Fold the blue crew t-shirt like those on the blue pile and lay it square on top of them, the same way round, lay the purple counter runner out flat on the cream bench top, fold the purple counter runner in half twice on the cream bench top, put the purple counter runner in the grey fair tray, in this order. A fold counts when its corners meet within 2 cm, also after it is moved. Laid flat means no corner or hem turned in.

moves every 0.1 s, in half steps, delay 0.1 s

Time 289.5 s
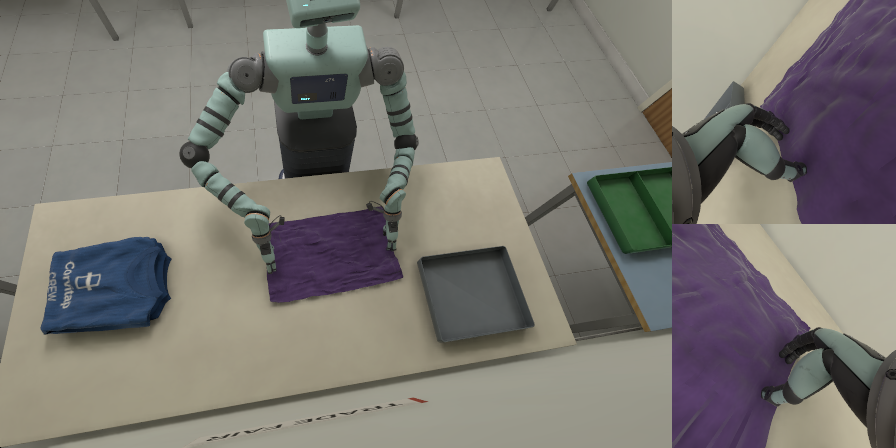C566 R463796342501600497521497402045t512511604i518567605m503569605e402733412 L570796364501600498480502598044t512489605i518433606m503432606e590766457

R502502500t501516498i500491499m500495499 L500502500t501487498i500507499m500505499
Rt501516497i500491499m500494499 Lt501487498i499508499m500506499
Rt501508498m500494499 Lt500494499i500504500
Rt500501500i500498500m500496500 Lt500498500m500503500
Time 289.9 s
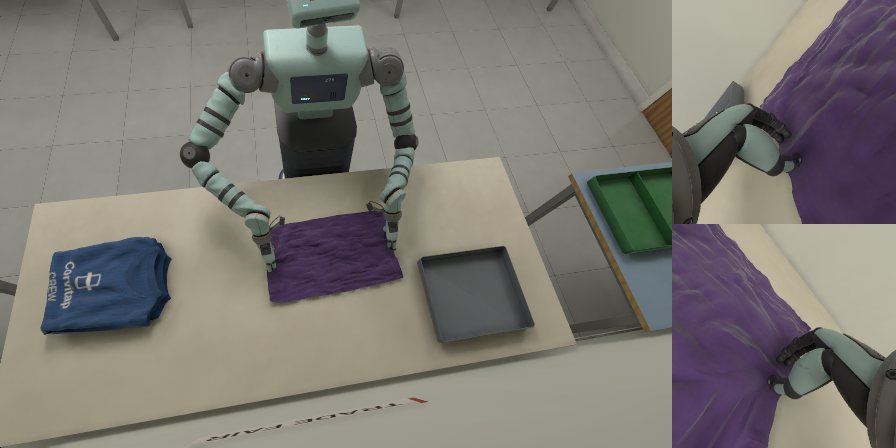C566 R463796341501600497521497402021t514527602i518557604m503564604e403733412 L570796364501600498480502598024t513476603i517441605m503438605e590766457

Rt499497501m500497500 Lt500501501m500502500
Rt499496502i500502501 Lt500502501
Rt499496502m500499501
Rt500496502 Lt500503501i500499500
Rt500493501i500503500m500501500 Lt500506501i500497500m500499501
Rt499490501i500505500m500503500 Lt499508501i500495500m500497501
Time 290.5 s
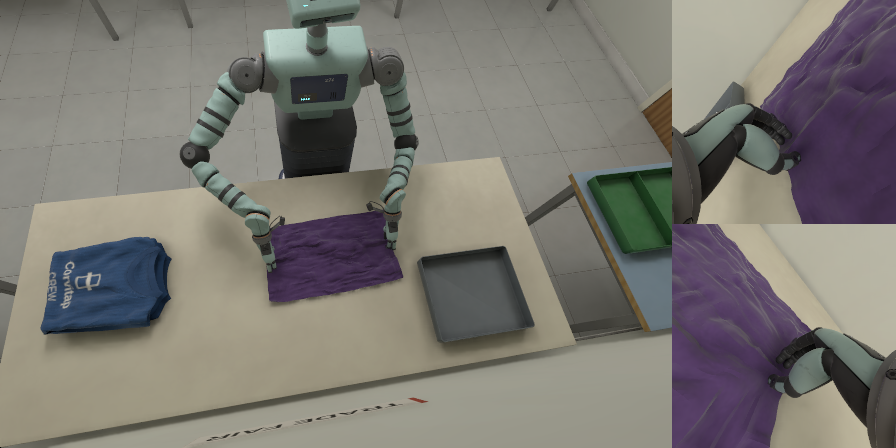C566 R463796341501600497521497402020t513526603i518557605m503560605e403733412 L570796364501600497480503598022t513476603i518442605m503440604e590766457

Rt499490501i500506500 Lt499509501m500496500
Rt499490501 Lt499509501
Rt500491501m500501500 Lt500508501m500498500
Rt500491500 Lt500508501
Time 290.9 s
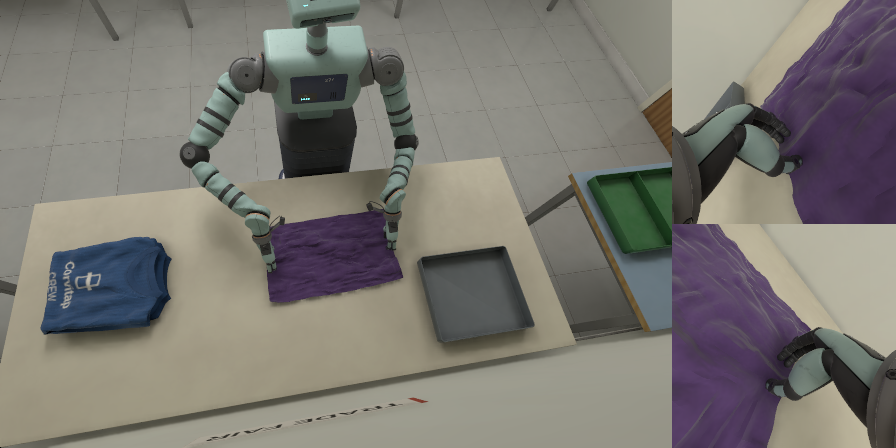C566 R463796341501600497521497402031t513520604i518563605m503563605e403733412 L570796364501600497480503598031t513481604i518437605m503437605e590766457

Rt500492500 Lt500507501
Rt500501500i500499500 Lt500499500
Rt501511499i500495499m500497499 Lt501491499i500504500m500502500
Rt501519497i500490499m500495499 Lt501483497i499509499m500505499
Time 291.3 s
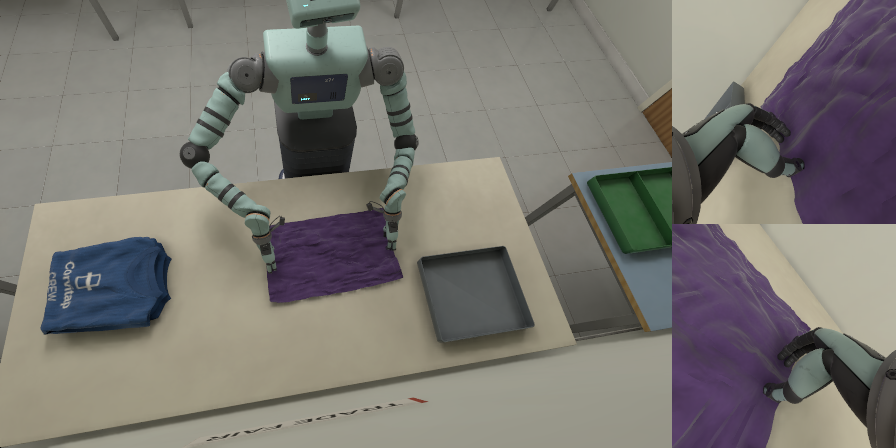C566 R463796341501600497521497402036t512515604i518563605m503563605e403733412 L570796364501600497480503598035t512484604i518437605m503436605e590766457

Rt502522495i499488498m500493499 Lt502479495i499512498m500506499
Rt502517495i499490498m501494499 Lt502482494i500511497m500507498
Rt501508498m500495500 Lt501492498i500506499m500505499
Rt499499501i500499500 Lt499502501i500500501m500503500
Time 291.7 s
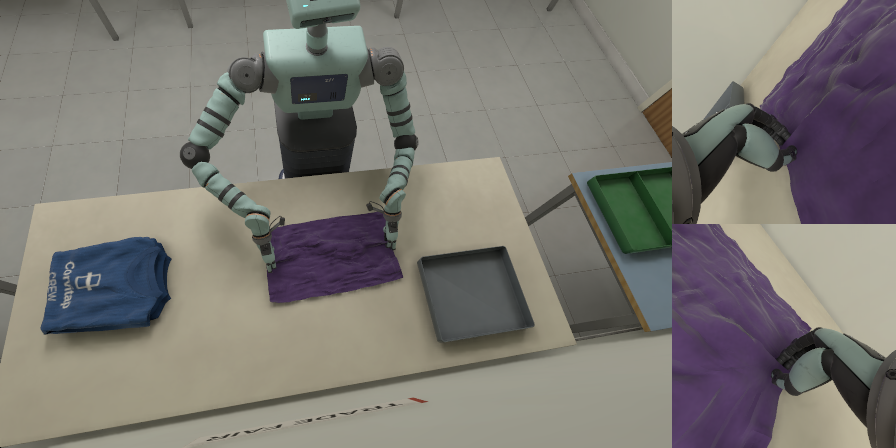C566 R463797341501600497521497402004t515537600i517551603m504556603e403733412 L570797364501600497480503598004t514463600i517450603m503443603e590766457

Rt499495503i501501501 Lt499506503i500498501m500501501
Rt499494503i501502502 Lt499506503i500498501
Rt499495502i500502501m500500501 Lt499505502i500498501
Rt499493502i500503501m500502501 Lt500506502i500497501m500499501
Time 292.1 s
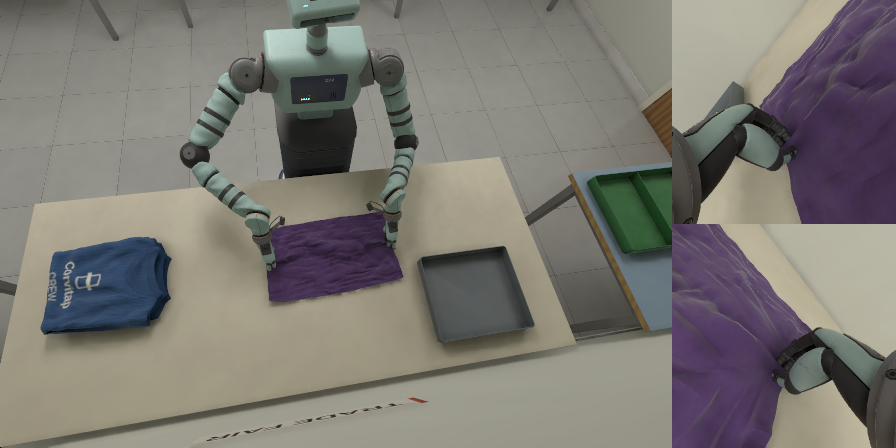C566 R463796341501600497521497402008t514532602i518552604m503554604e403733412 L570796364501600497480503598010t513468603i517448604m503445604e590766457

Rt499490502i500505501m500503501 Lt500509502i500495501m500498501
Rt499490502i500505501 Lt500509502
Rt500490502m500503501 Lt499509501
Rt500491501 Lt499509501
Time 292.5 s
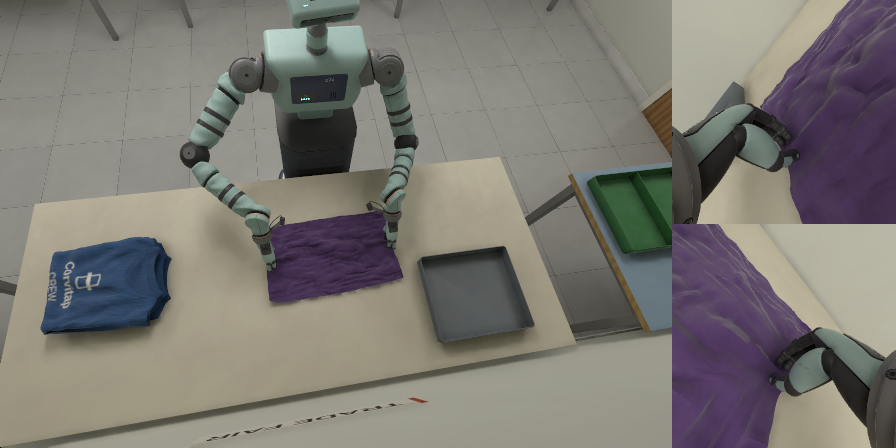C566 R463796341501600497521497402017t513526604i518557605m503556605e403733412 L570796364501600497480503598018t513474604i517443605m503443605e590766457

Rt500491501 Lt499508501
Rt500491501 Lt500507501
Rt500501501i500498500m500499500 Lt500499500i500501500m500501500
Rt500509499i500494499m500497499 Lt501491498i500505499m500503499
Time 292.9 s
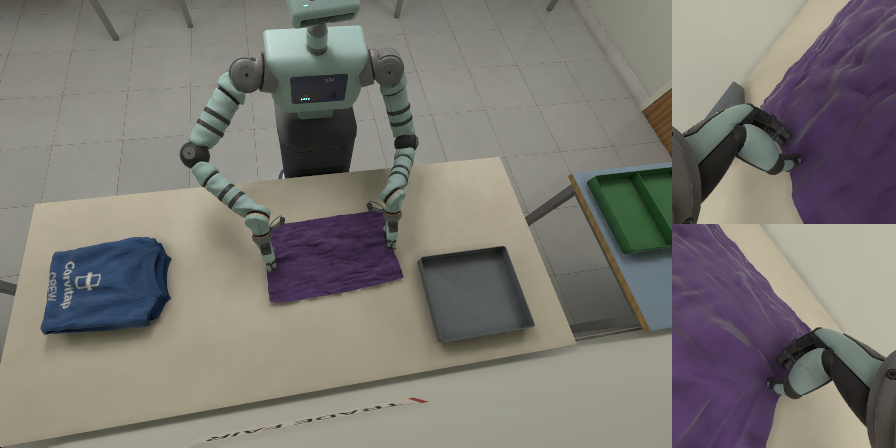C566 R463796341501600497521497402023t513522604i517557605m503558605e403733412 L570796364501600497480503598023t513479604i517443605m503443605e590766457

Rt501517495i500489497m500494498 Lt501484496i500509497m500505498
Rt502518494i500489497m500494498 Lt502482495i500510497m500506498
Rt501514495i500491497m501494499 Lt501485495i500509497m500505498
Rt501508497i500495498 Li500507498m500504499
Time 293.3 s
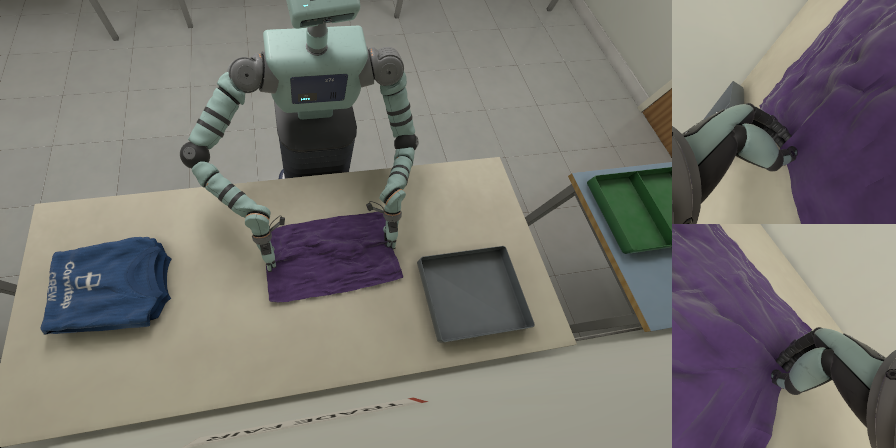C566 R463797341501600497521497402003t514535601i518548603m503553604e403733412 L570797364501600497480503598002t514464601i517451603m503448603e590766457

Rt501510496i499493497m500496499 Lt501491496m501504499
Rt501511495i499492497m500495498 Lt501490496i499508498
Rt501511496m500496499 Li499509497m500503500
Rt501511496i500491497 Lt501489496
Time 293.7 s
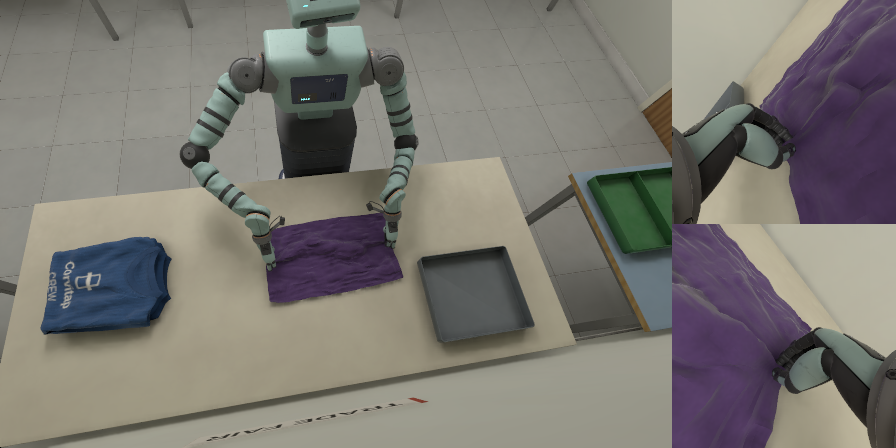C566 R463797341501600497521497402000t514536601i517548603m504549603e403733412 L570796364501600497480503598000t513463601i517452603m504452602e590766457

Li500510497m500503500
Rt501512495i500490497m500496499 Lt502488495
Ri499489496 Li500511496m500503499
Rt501513495 Lt501487494i499511496m500503499
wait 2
Ri500488496m500496498 Lt502486494
Rt502513494m500495498 Li500512495m500503499
hold
Rt502514494
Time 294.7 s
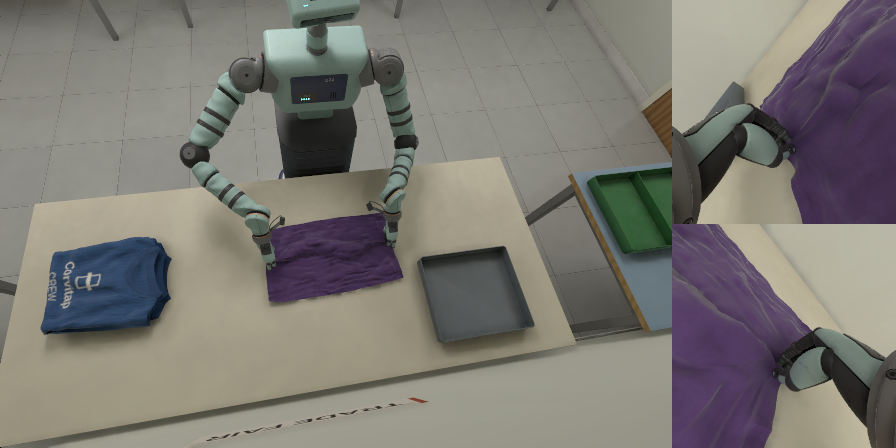C566 R463796341501600497521497402000t513536602i517548605m503548604e403733412 L570796364501600497480503598000t513463602i517452604m503455603e590766457

Ri500487495
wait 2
R498500502494500500500m501495498 L500498502494500498500
R498500504488500498500 L500498502488500498500
R498498504486500496500e492508512 L500496504486500498500
R500498502486500498500m500495498 L500496504486500496500
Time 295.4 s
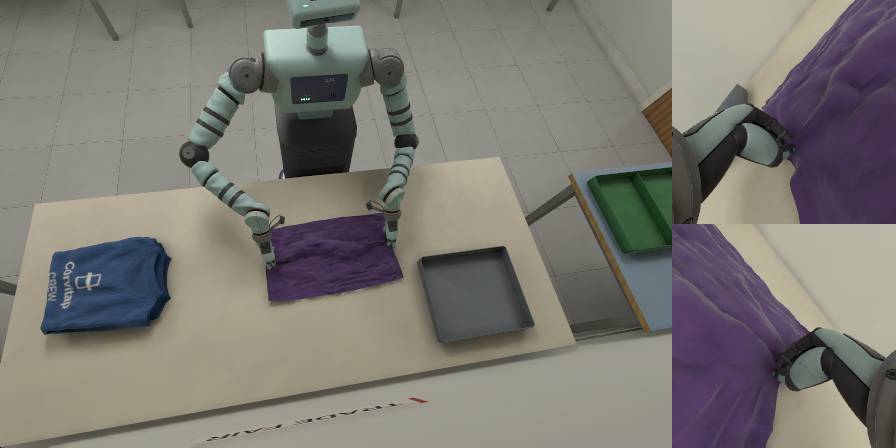C566 R463796342503599490521490403000t513536602i517548605m504547604e401735414 L570796364502599490480510597000t513463602i517452604m503455603e590767460

R500498500t501510497i500490497m500497499 L500496500490500498500t501491497i500509497m500501500
R502498498496500498500t500499500i501498499m500501500 L500498498t500501500i500502499m500497501
R502498496t499492502i501502500m500503501 L502498496t499508502i501498501m500494502
R502498494500500500500t499491502i501503500m500504501 L502498494t499510502i500497501m500494502
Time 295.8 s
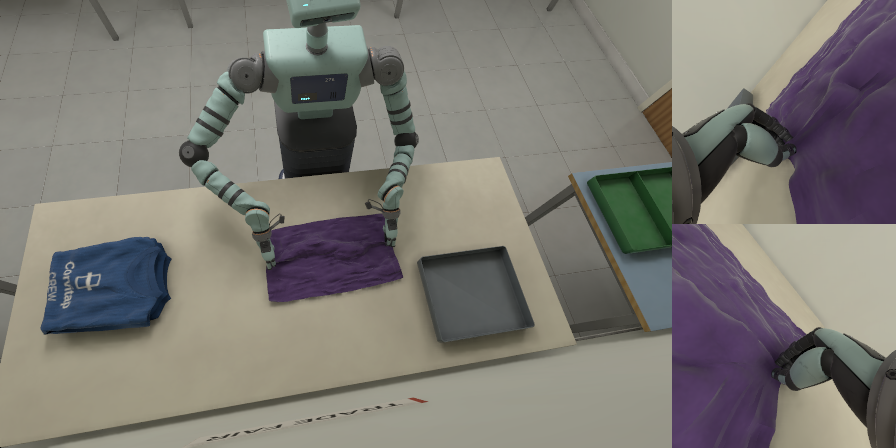C566 R463796341504599486521486403002t513534603i518548605m504549605e401736415 L571796363503599486480514597001t513466603i517452605m503452604e591767461

R502496494t499489502i500506501m500505501 L502496496t499511502i500495501m500495501
R500498496t500490501i500503500m500503500 L500496498i500497500
R500498498t500488501i500504500m500504500 L500498496t500510501i500496500m500496500
R502500498t500489501 L500498496t500509501
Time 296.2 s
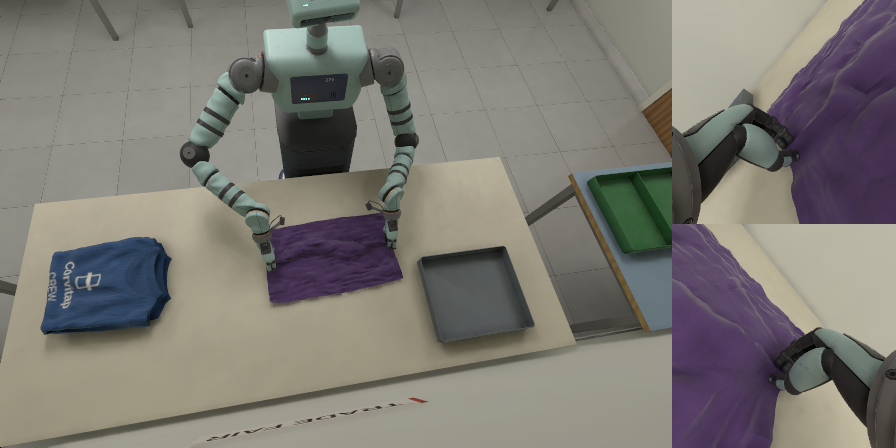C566 R463796339503599486521486403015t513526604i518553605m504553605e402735414 L571796362503599486480514597015t512474604i518447605m503447605e590766460

Rt500491501 Lm500498500
R500500502 L502500500t501506501
hold
L500500502502500500500
R500502500508502502500 L500502500508498502500
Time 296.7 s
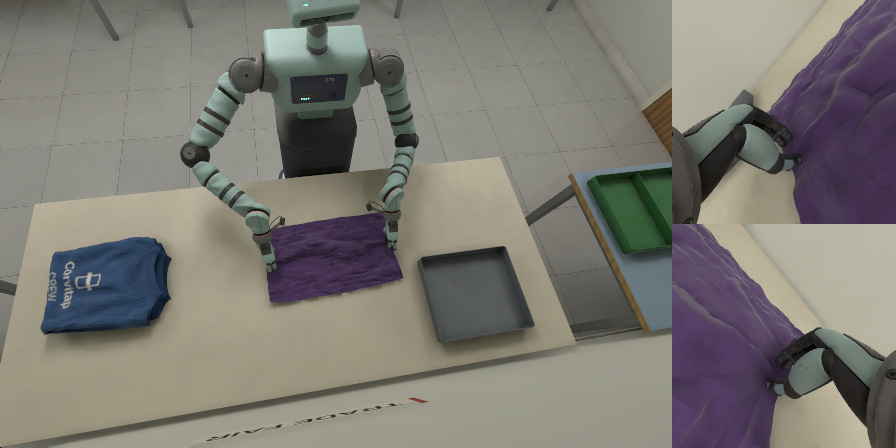C566 R464795339503599486521486403021t513521604i518555605m504555605e402735414 L571795361503599486480514597021t513478605i518445605m503445605e590766459

R500504500514500504500t500496501 L500502498514498502500t500503500
R500504500518500504500 L502502498516500502500
R500502500518500504500t500497501 L502502500518500504500t500502500
R500502500518500504500 L500502500518500504500
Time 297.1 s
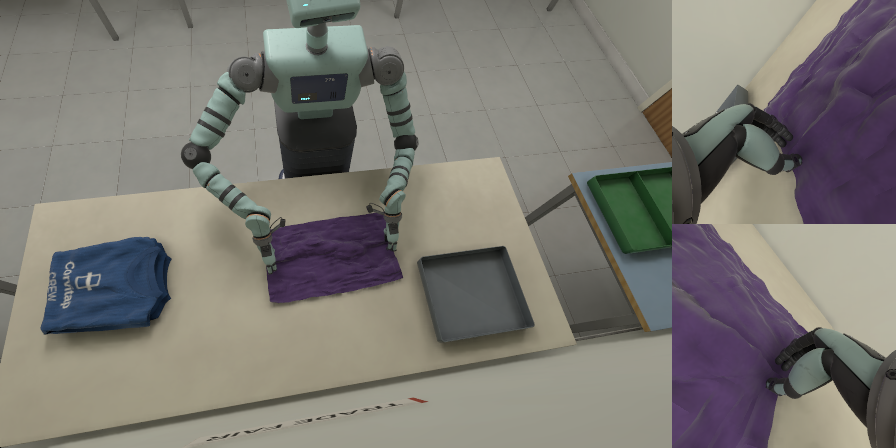C566 R464796339501600497520497402021t513521605i518555605m504555605e405732410 L571796361501600497479504598022t513479604i518445605m503445605e589764455

R500502500516500502500t500502500i500498500m500498500 L500500500516500504500t500498500i500503500m500501500
R500502502510500502500t501509498i500495499m500497499 L498500502510500502500t500491498i500506498m500503499
Rt501513497i500494498m500496499 L498502502t501486496i500509497m500504498
R498502504502500500500t500508498i500496499 L500502502502500500500t501489497i500507498m500504499
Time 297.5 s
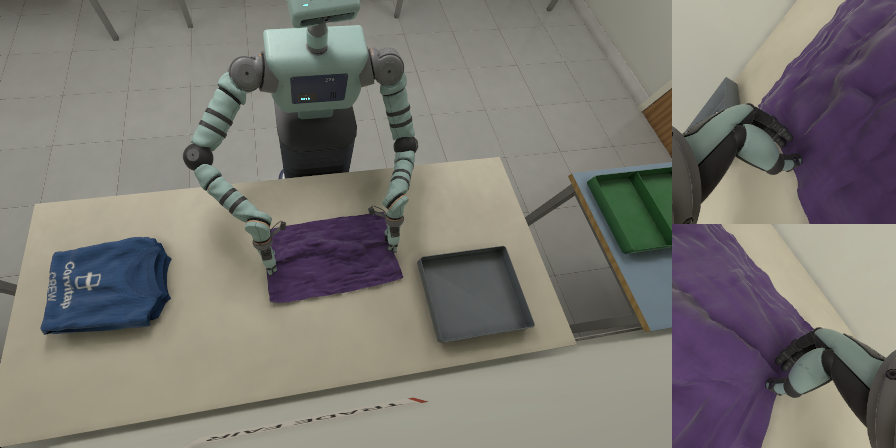C566 R464796339499600506520506402015t513525604i518552605m504553604e407731408 L571796361499600506479494598014t513474603i517449604m503447604e588763452

Rt500502499i500499500m500500501 Lt500496499i500502500m500501500
Rt500498501i500501501 Lt500501501i500500501m500500501
R500500502t500497501 L500498502t500503501i500499501m500499501
Ri500501501
Rm500500501 Lt499503502m500500501
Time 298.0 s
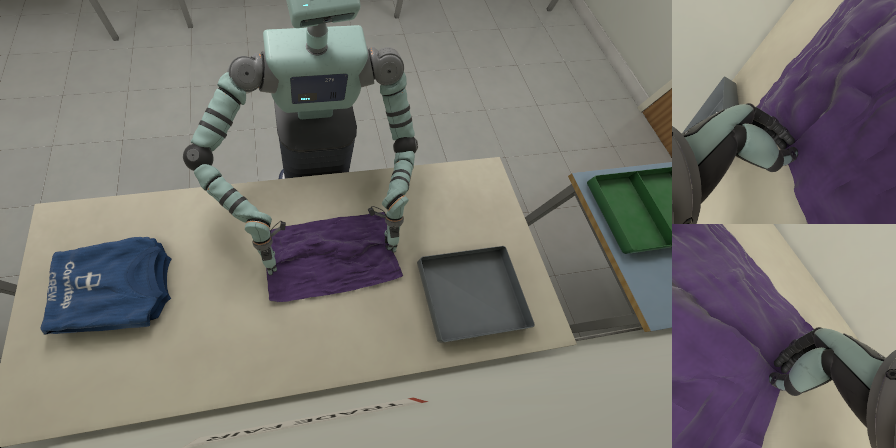C566 R464796339499600506520506402010t513528604i518550604m504551604e407731408 L571796361499600507479493598007t514471603i517452604m503449604e588763451

Li500498501
Lt500502501
Li500499500m500501500
hold
Rt499499500 Li500499501
hold
Lm500500501
Rt500499501i500502501m500502501 L500500504i500497500m500498500
R498502504500500500500t500500501 L500500504498500500500m500498500
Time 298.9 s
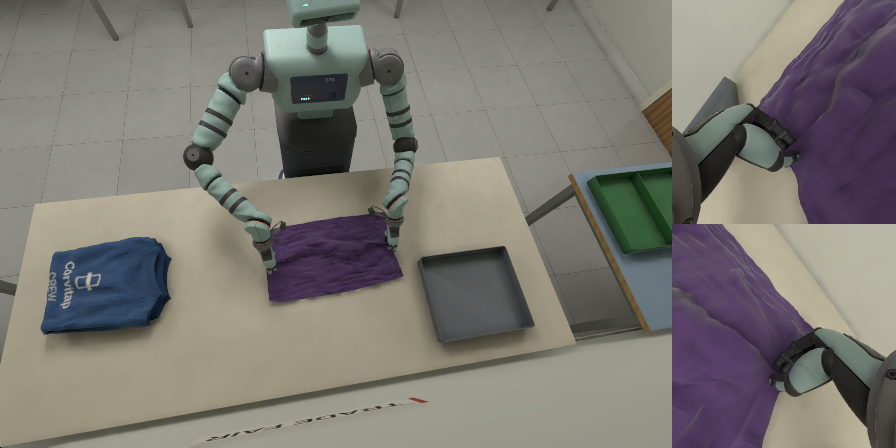C566 R464796339499600506520506402011t513526604i518550605m504551605e407731408 L571796361499600506479493598010t513473604i517451605m503450605e588763451

R498502506 L500500504i500497500
R498502506498500500500t500502500i500501500m500501500 L500500506t500499500i500499501
Rt501509497i500495498m500497499 Lt500492498i500504499m500502500
R500502504t502515495i499490497m500495498 L500500504498500500500t501484495i500509497m500505499
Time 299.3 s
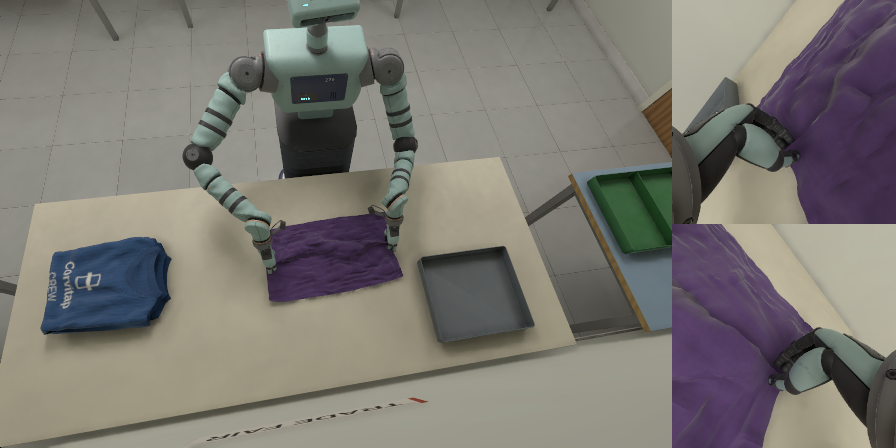C566 R463796339499600505520505402009t513529604i518550605m504551605e406731409 L571796362499600505479494598009t513471604i517451605m503449605e588764452

R500500504500500500500t502519492i499487495m500493498 L500500504t502481492i500512495m500507497
R500500506498500500500 L500500504498500498500t502484493
Rm500496499 L500498504i499509496e508498500
R500498504t502510496i500492497 L500498506498500500500m500502500e508498502
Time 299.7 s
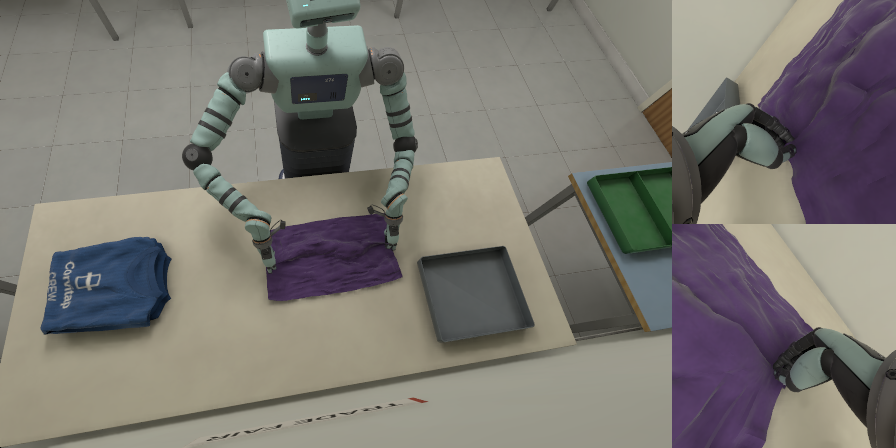C566 R463796339499600504520504402000t512539600i517544603m504545603e406731409 L571796362500600504479496598000t513464602i518454604m503454602e589764453

R500498504498500500500i500491496m500498499 Li499510496
Rt503510496m500498499 L498498504t502487495i499511496
Ri499490496m500497499 Lm501502499
Lt502486494m501503499
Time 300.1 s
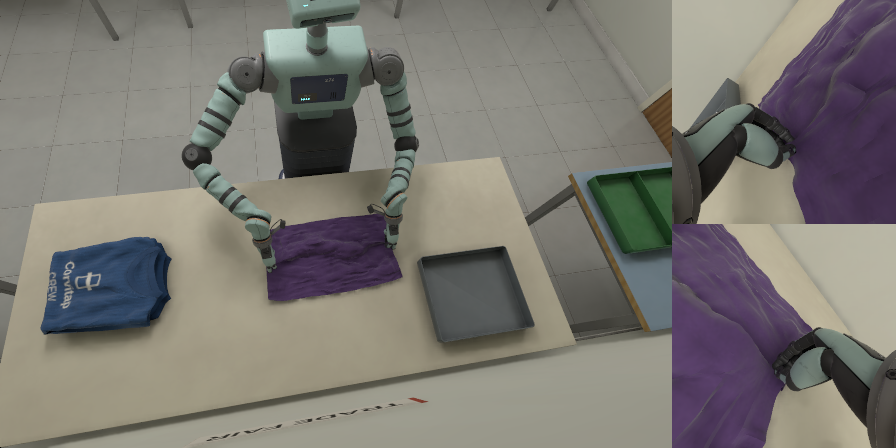C566 R463796340499600503520503402000t512540601i519544603m504544603e405731410 L571796363500600503479497598000t513464602i518453604m503455603e589764454

Rt502510495 L500500502i499512495
Ri498490496
Rt503511495 Lt502485494
hold
Rm500497499
Rt501492503i500503501m500503502 Li499513495m500504498
Rt501496503i500499501m500499502 Lt502485493
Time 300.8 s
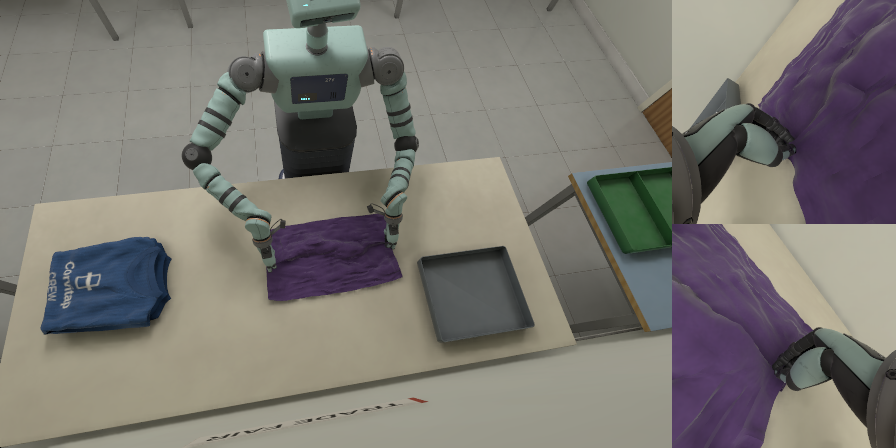C566 R463796340500600503521503402000t512538601i517544604m503544603e405731409 L571796363499600503479497598000t513464603i518453604m504455604e589764454

Rt501497503m500498502
R500500502t501500502i500497501m500497501
Rt501502501i500496499m500495500
Rt501500501i500498500m500501500
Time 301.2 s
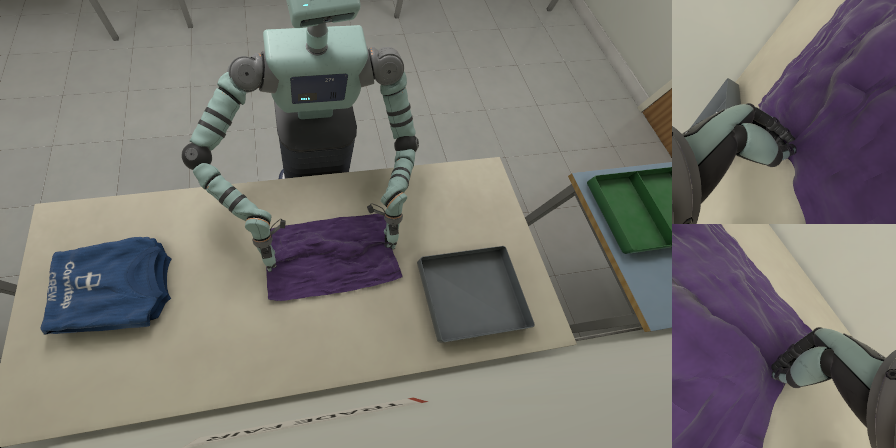C566 R463796340500600503521503402000t512536604i518544606m503542606e405731409 L571796363499600503479497598000t513464603i518454605m504455604e589764454

R498502504496500498500t501493500i500505500m500507499 L500500502494500498500t501488495i498511496m500503499
R498502504490500498500t501497500i500500499m500504499 L500500504490500498500t500497499i499504499m500499501
R500502504492500498500t501490500i500504499m500506500e496504504 L500500504492500498500t500506501i500498500m499496501
R500502506t501493501i500504500m500500501e498498500 L500502504t500507501i500497500
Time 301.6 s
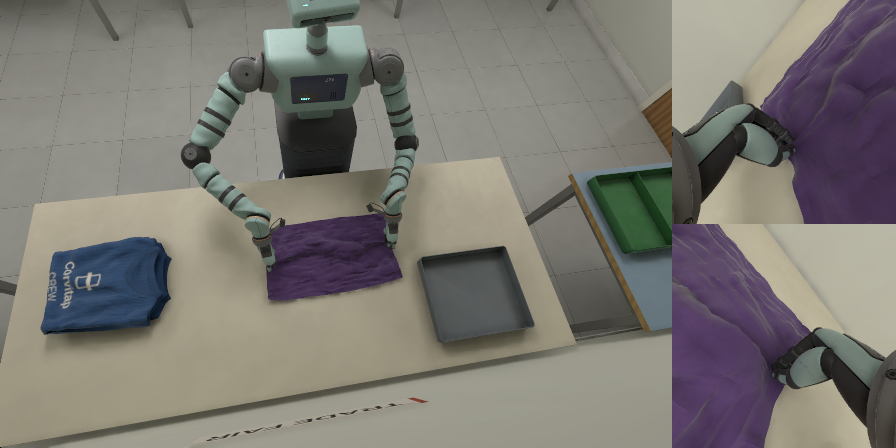C566 R463796340501600499521499402000t512536604i518544606m503546605e404732410 L570796363500600499479501598000t513465603i518453605m504454604e590765455

R500502506t501487500i500507499m500505500 Lt500510502i500494500m500494501
R498502506t501489501m500502500 L500500504m500496501
R498502506t501484501i500510499m500508500 Lt500511502i500491501m500493501
R500500506 L500500506i500497500
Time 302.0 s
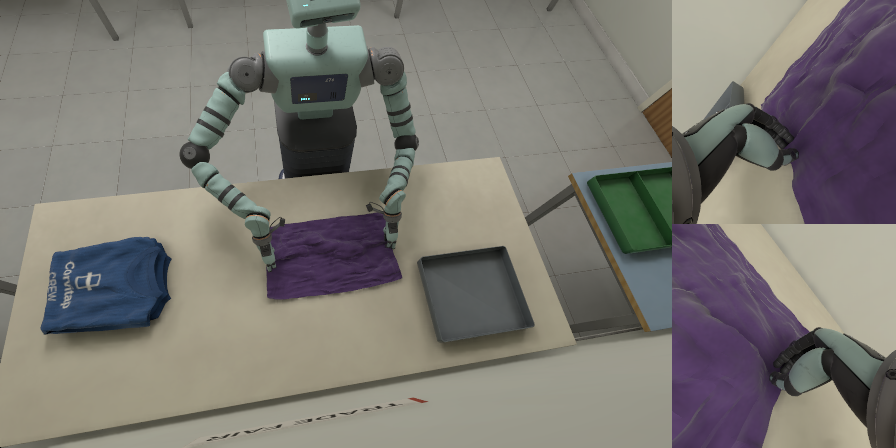C566 R463796341501600498521498402010t513528603i518552605m503550605e403731411 L570796363501600498479502598012t513472604i518447605m503448605e590765456

R500502506t500484501i500507500m500511500 Lt500513501i500496500m500492500
R500502508t500486501m500506501 L500502504t500509500i500501500m500497500
R498502508t500487501i500502501 L500502504t500512500i500496500m500497500
R498502506t500487500i500503500m500503500 L500502506i500498500m500499500
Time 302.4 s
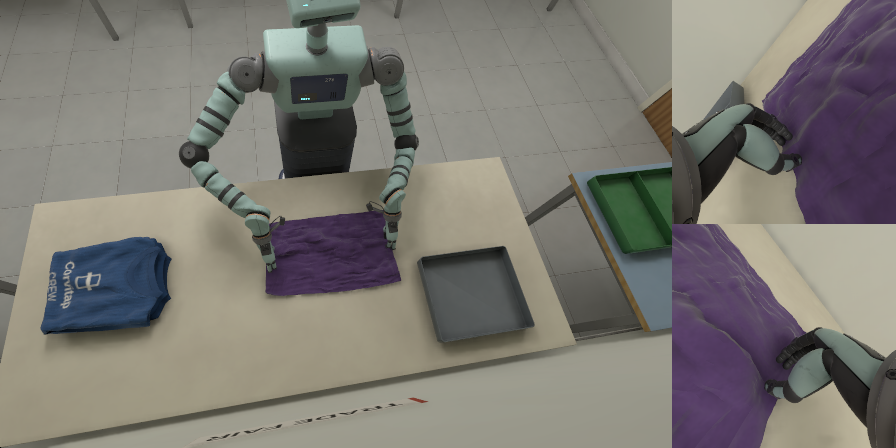C566 R463796342501600499521498402029t513517603i518558605m503559605e403731411 L570796364501600498479502598023t513479604i518444605m503442605e590765456

R498502506t499490501 Lt501511500i500495500m500497500
R498502506t499490500i500504500m500505500 L500502504m500497500
R498504506t499491500i500501500m500501500 L500502504t501510500i500495500m500494500
R498504506t500500501i500497500m500497500 L500502504m500494500
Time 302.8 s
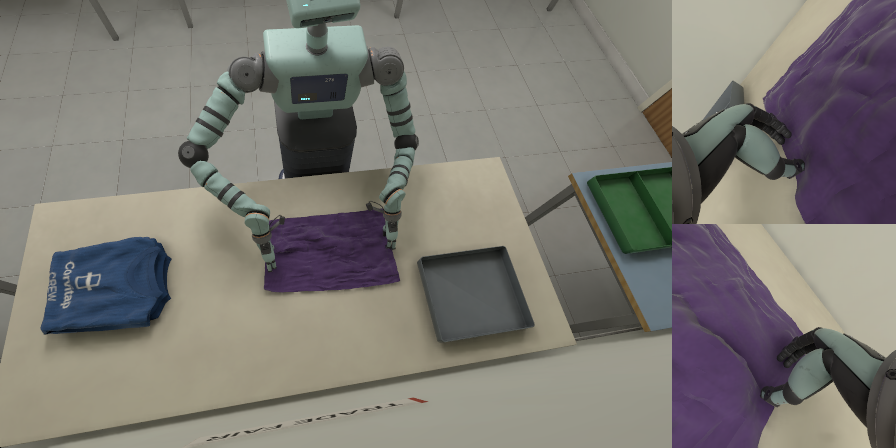C566 R463796342501600499521499402041t513508604i518562605m503563605e402731411 L570796364501600498479502598034t513486604i518439605m503439605e590765457

R498504508t500500501i500504500m500503500 L498502504t500509500i500496500m500493500
R498504508t500504500 L498502506i500497500m500494500
Rt500502500i500499500m500498500 Lt500506500
Rt500505500i500493500m500494500 Lt500498500i500502500m500501500
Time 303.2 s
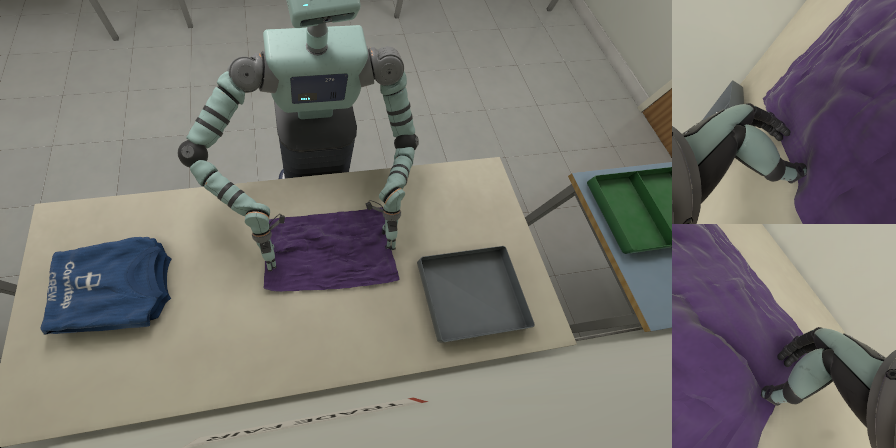C566 R463796343501600499521499402040t513511604i518564605m503564605e402731412 L570796365501600498479502598046t513492604i518435605m503431605e590766457

R498504502t500506500i500492499m500494499 Lt500488500i500507500m500505500
Rt500505500m500496499 Lt501480498i500512498m500508499
Ri500497500 Lt501477496i500512497m500508498
Rt500502500i500499500 Lt501486497i500508498m500506499
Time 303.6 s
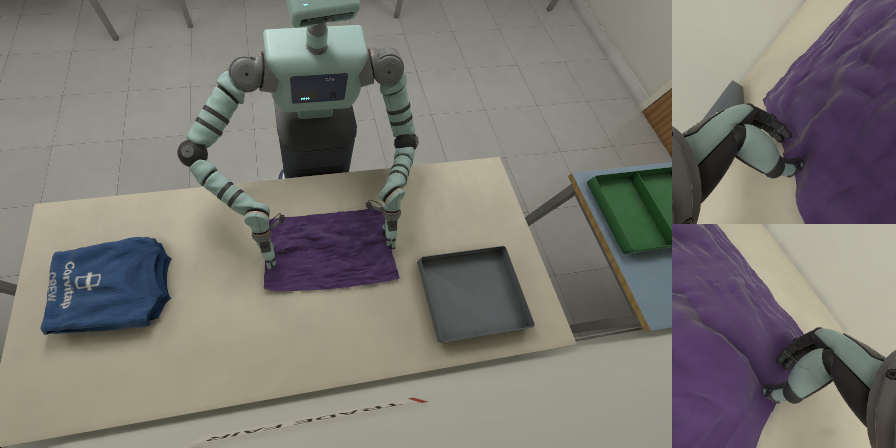C566 R463796344501600499521499402031t513513604i518556604m503557604e402731412 L570796365501600498479502598021t513476603i518446603m503439604e590766458

Rt500500501i500510501m500508501 Lt500497500i500502500
Ri500510501m500509501 Lt500504502i500499501m500502501
Lt499505502
Li500498502m500502501
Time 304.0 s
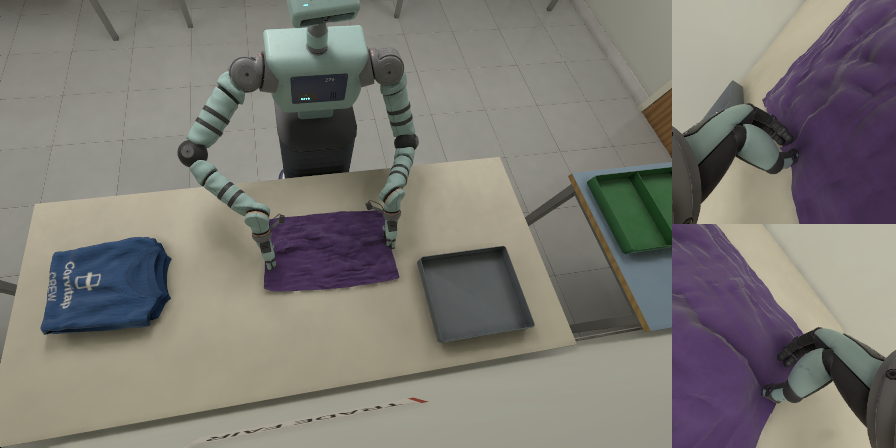C566 R463796344501600499521499402040t513512605i518565605m503565605e402731412 L570796365501600498479502598015t513473602i518448604m503442604e590766458

Rt500501500 Lt500504501
hold
Rt499502500 Lt500503501
Lm500501500
R500502500 L500498500t500503501
R498496500 L500496500
R498490502t499502499 L500490500
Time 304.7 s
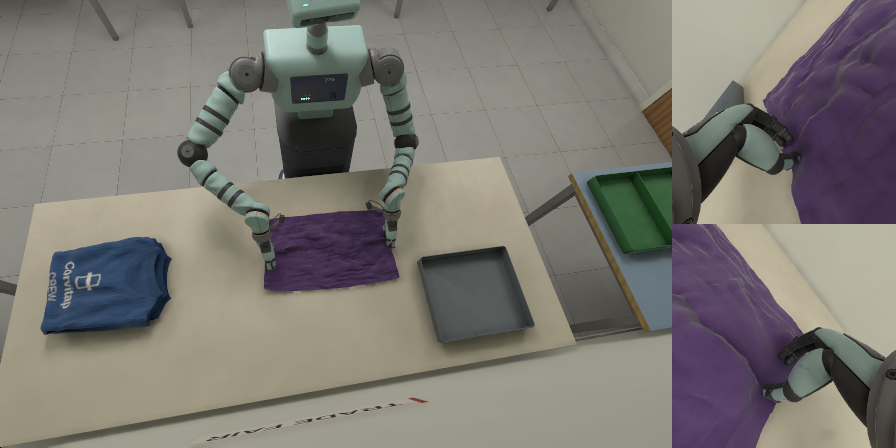C566 R462796343501600499521499402040t513513605i518565606m503566605e401731412 L570796365501600498479502598018t513476604i518447605m503444605e590766457

R498482506498502500500 L500484502
R498478510498504500500t500498500i500502500m500502500 L500480502
R498480516498506500500 L500480500500502500500t500504500i500495500m500496500
R496484520500508500500t501496500i500503500m500502500 L500482496500504500500i500494500
